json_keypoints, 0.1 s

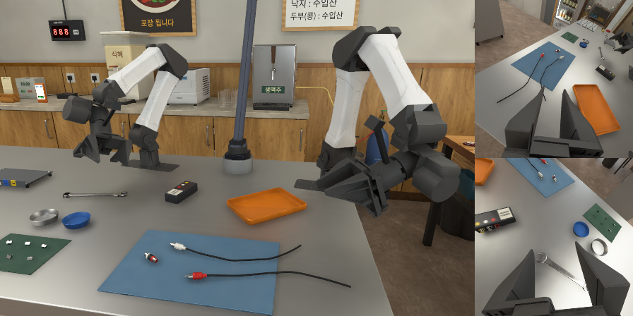R 296 -247 103, 56 49 -67, 82 -44 36, 75. L 358 298 131, 45 -79 -42, -84 -53 9, 34. Camera 937 318 378, -90 -31 -32, -32 95 -1
{"right": {"points": [228.8, -305.4, 183.4, 257.3, -225.6, 86.0, 335.1, -267.7, 120.6]}, "left": {"points": [304.0, 392.4, 182.1, 335.3, 283.9, 133.7, 380.5, 312.2, 129.0]}}

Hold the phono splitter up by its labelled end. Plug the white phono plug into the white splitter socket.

{"right": {"points": [233.5, -291.3, 186.3, 255.8, -219.7, 81.3, 336.7, -249.4, 121.2]}, "left": {"points": [320.2, 378.4, 184.0, 343.8, 269.9, 131.2, 390.6, 295.4, 126.8]}}
